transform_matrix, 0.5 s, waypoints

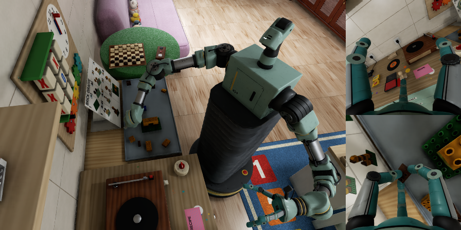R 568 -406 58, -5 -50 -87, 10 86 -50, 20, tips 0 -11 141, 21 7 145, -20 4 145. L 449 379 348, 84 -53 -7, -53 -85 3, 142, tips 0 82 147, 71 -41 147, -71 -41 147. Base. Camera 802 335 1138, -36 -47 -80, -82 57 3
right matrix: -0.994 0.100 -0.052 0.568 0.113 0.859 -0.499 -0.406 -0.005 -0.502 -0.865 0.058; gripper: 0.020; thumb: 0.000 -0.011 0.141; index: 0.021 0.007 0.145; middle: -0.020 0.004 0.145
left matrix: 0.076 -0.531 0.844 0.449 -0.014 -0.847 -0.531 0.379 0.997 0.029 -0.072 0.348; gripper: 0.142; thumb: 0.000 0.082 0.147; index: 0.071 -0.041 0.147; middle: -0.071 -0.041 0.147
base: 0.000 0.000 0.000

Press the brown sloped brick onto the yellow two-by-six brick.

right matrix: -0.809 0.515 -0.285 0.532 0.588 0.707 -0.392 -0.387 0.000 -0.484 -0.875 0.113; gripper: 0.005; thumb: 0.000 -0.001 0.135; index: -0.011 -0.003 0.126; middle: 0.012 -0.005 0.126
left matrix: 0.076 -0.531 0.844 0.449 -0.015 -0.847 -0.531 0.379 0.997 0.028 -0.073 0.348
